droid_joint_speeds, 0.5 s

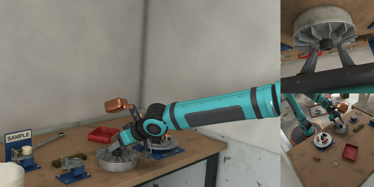R joints 4 -16 125 -29 25 37, 639 -81 63, 73 -25 -64, 32 95 0, 53. Camera 90 1046 559, 38 -90 -23, -92 -40 5

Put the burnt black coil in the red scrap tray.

[0.01, 0.02, -0.13, -0.46, 0.62, 0.90, 0.52]
